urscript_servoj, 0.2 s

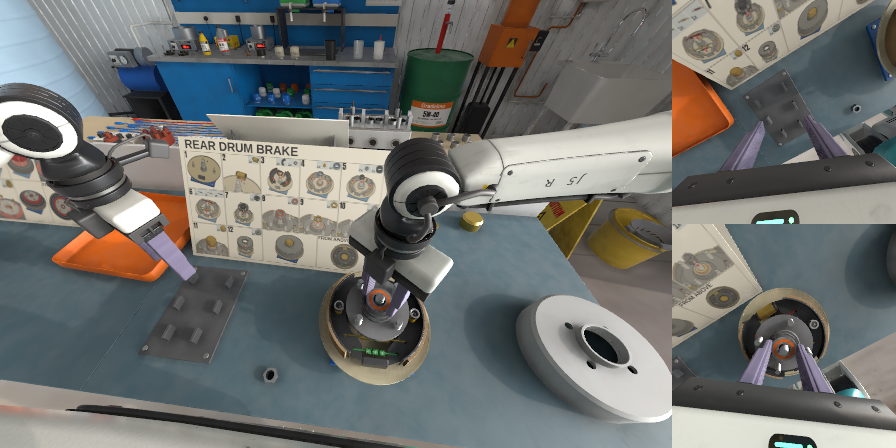R joints 103 24 -100 119 -81 80 -47, 336 -52 151, 0 0 -100, -64 -77 0, 45. L joints 107 79 -99 125 97 -95 23, 349 341 182, 0 0 -100, -39 -92 0, 74. Torso joints 369. Base. Head 6 47. Camera 149 9 538, 68 7 -73, 11 -99 0
servoj([1.8022, 0.4151, -1.7448, 2.0770, -1.4208, 1.4024, -0.8160]) # right
rq_move(165) # right
servoj([1.8666, 1.3761, -1.7229, 2.1762, 1.6946, -1.6526, 0.3989]) # left
rq_move(108) # left
set_torso([0.369])
set_base([0.000, 0.000, 0.0000])
set_head([0.1088, 0.8197])

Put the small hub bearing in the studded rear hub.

servoj([1.7911, 0.4133, -1.7543, 2.0782, -1.4370, 1.3945, -0.8124]) # right
rq_move(185) # right
